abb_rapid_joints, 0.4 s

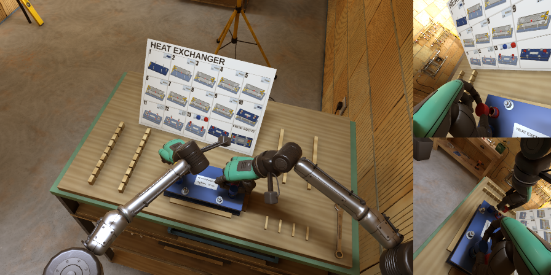R joints 102 66 -86 100 110 -64 -28, 520 -214 109, -1 0 -100, 50 87 0, 10, tips 17 29 106, 18 64 108, 6 45 62, -10 42 56, -22 41 51. L joints 110 -5 -99 54 68 -79 77, 638 -84 111, 0 0 -100, -97 -26 0, 10, tips 17 -29 107, 18 -64 108, 6 -45 62, -10 -42 56, -22 -42 51. Torso joints 219. Base. Camera 161 -9 907, 56 -18 -81, -26 -97 4
T_ROB_R: MoveAbsJ [101.8,65.6,-85.9,100.3,109.6,-63.7,-28.1], vmax, fine, tool0;
T_ROB_R: g_MoveTo 10.4;
T_ROB_R: Set_thumb [17.3,29.0,106.4];
T_ROB_R: Set_index [18.0,63.7,107.8];
T_ROB_R: Set_middle [6.4,45.1,62.3];
T_ROB_R: Set_ring [-9.7,42.1,56.0];
T_ROB_R: Set_little [-21.8,41.3,51.0];
T_ROB_L: MoveAbsJ [109.7,-5.4,-98.7,53.8,68.5,-79.1,77.2], vmax, fine, tool0;
T_ROB_L: g_MoveTo 10.4;
T_ROB_L: Set_thumb [17.2,-28.8,106.6];
T_ROB_L: Set_index [17.6,-63.8,108.1];
T_ROB_L: Set_middle [6.4,-44.6,62.5];
T_ROB_L: Set_ring [-10.0,-42.1,56.0];
T_ROB_L: Set_little [-21.9,-42.1,50.7];
Set_torso [218.8];
Set_base [0.0,0.0,0.0];

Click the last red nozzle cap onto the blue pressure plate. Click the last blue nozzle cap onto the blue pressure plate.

T_ROB_R: MoveAbsJ [101.9,65.5,-86.0,100.1,109.6,-63.8,-28.2], vmax, fine, tool0;
T_ROB_R: g_MoveTo 0.0;
T_ROB_R: Set_thumb [17.4,33.6,104.1];
T_ROB_R: Set_index [19.0,57.2,105.2];
T_ROB_R: Set_ring [-9.9,41.5,56.4];
T_ROB_R: Set_little [-21.5,41.3,51.0];
T_ROB_L: MoveAbsJ [109.6,-5.2,-98.6,53.7,68.6,-79.0,77.1], vmax, fine, tool0;
T_ROB_L: g_MoveTo 0.0;
T_ROB_L: Set_thumb [16.9,-33.6,103.8];
T_ROB_L: Set_index [19.0,-56.2,105.4];
T_ROB_L: Set_middle [6.4,-44.6,62.4];
T_ROB_L: Set_ring [-10.5,-41.6,56.7];
T_ROB_L: Set_little [-21.6,-42.1,50.5];
Set_base [0.9,-0.7,0.1];
